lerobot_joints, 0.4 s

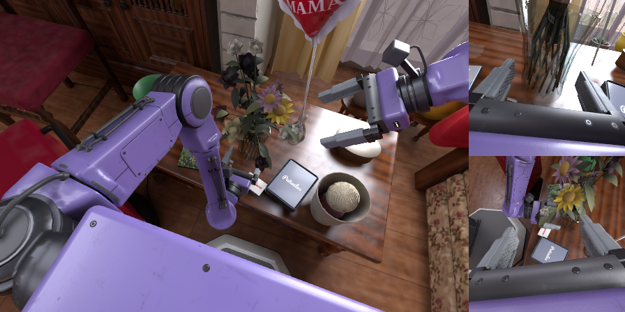R joints 116 56 70 113 126 63 -83, 437 -61 731, -11 74 -67, 97 23 9, 94. L joints 86 -6 18 107 -43 131 115, 460 102 436, 99 -4 -14, -4 -100 -1, 94. Torso joints 402. Camera 111 21 1099, 45 15 -88, 33 -95 0
{"right_j1.pos": 115.7, "right_j2.pos": 55.7, "right_j3.pos": 69.8, "right_j4.pos": 113.4, "right_j5.pos": 125.8, "right_j6.pos": 63.4, "right_j7.pos": -82.5, "right_grip.pos": 100, "left_j1.pos": 86.3, "left_j2.pos": -5.9, "left_j3.pos": 18.5, "left_j4.pos": 107.2, "left_j5.pos": -43.0, "left_j6.pos": 131.3, "left_j7.pos": 114.6, "left_grip.pos": 100, "t1.pos": 401.6}

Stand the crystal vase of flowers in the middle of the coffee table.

{"right_j1.pos": 115.7, "right_j2.pos": 55.7, "right_j3.pos": 69.8, "right_j4.pos": 113.4, "right_j5.pos": 125.8, "right_j6.pos": 63.4, "right_j7.pos": -82.5, "right_grip.pos": 100, "left_j1.pos": 85.6, "left_j2.pos": 0.1, "left_j3.pos": 22.1, "left_j4.pos": 99.1, "left_j5.pos": -39.9, "left_j6.pos": 116.5, "left_j7.pos": 118.3, "left_grip.pos": 100, "t1.pos": 401.5}
